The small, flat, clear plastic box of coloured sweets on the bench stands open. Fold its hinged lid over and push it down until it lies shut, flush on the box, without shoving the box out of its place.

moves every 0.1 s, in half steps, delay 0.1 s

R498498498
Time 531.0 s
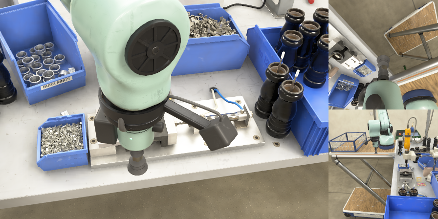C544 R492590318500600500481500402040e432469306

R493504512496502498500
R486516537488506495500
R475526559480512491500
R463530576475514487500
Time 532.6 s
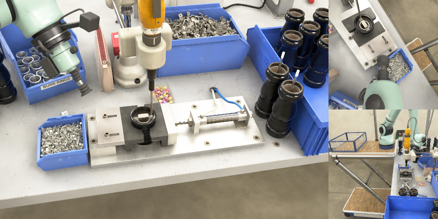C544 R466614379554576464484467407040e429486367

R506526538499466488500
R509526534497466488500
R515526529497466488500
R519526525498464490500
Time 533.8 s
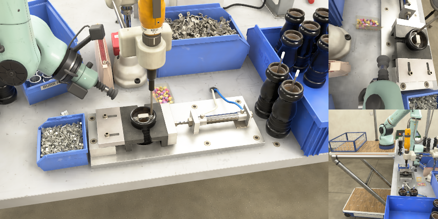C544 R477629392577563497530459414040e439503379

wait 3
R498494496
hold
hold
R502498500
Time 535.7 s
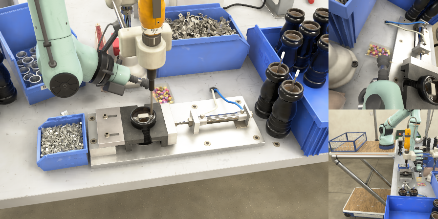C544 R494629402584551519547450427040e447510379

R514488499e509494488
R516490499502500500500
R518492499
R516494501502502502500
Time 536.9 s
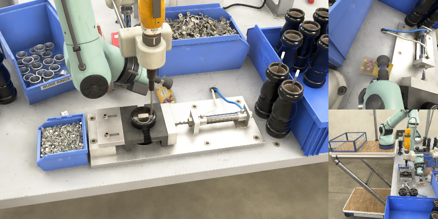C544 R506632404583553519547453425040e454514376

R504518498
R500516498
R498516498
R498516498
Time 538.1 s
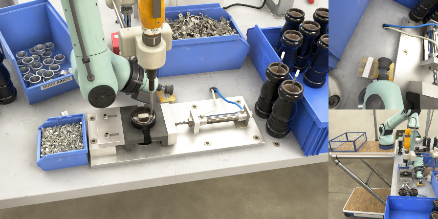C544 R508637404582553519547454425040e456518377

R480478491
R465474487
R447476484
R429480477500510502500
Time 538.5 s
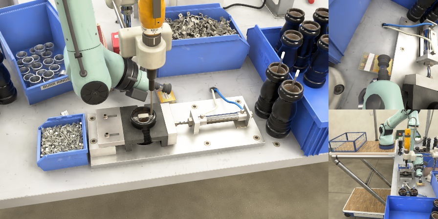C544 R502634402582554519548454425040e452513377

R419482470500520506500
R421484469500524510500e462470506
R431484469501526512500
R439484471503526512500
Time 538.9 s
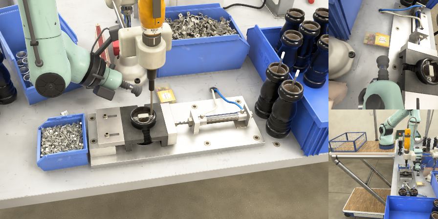C544 R485630396581559507539457419040e444506378

R447486474500524510500
R469490481500516504500
hold
hold
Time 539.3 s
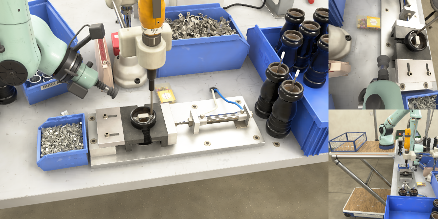C544 R476628392578563497529459413040e439503379

hold
hold
hold
hold
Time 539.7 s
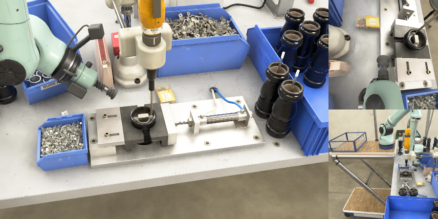C544 R476628392578563497529459413040e439503379

hold
hold
hold
hold
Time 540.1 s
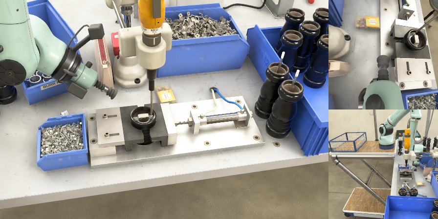C544 R477628392578563497529459413040e439503379

done
